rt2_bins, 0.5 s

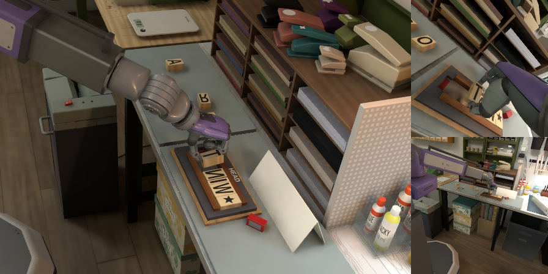R 614 -425 825, 11 -6 -99, 98 -16 12, 24, tips 15 15 122, 15 76 123, 7 33 76, -8 29 69, -17 31 61. Base. Camera 75 -1214 1613, 43 66 -61, 87 -49 8

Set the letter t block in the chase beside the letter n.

0 128 128 127 128 128 128 230 128 128 128 128 128 128 128 128 128 128 128 128 128 128 128 128 128 128
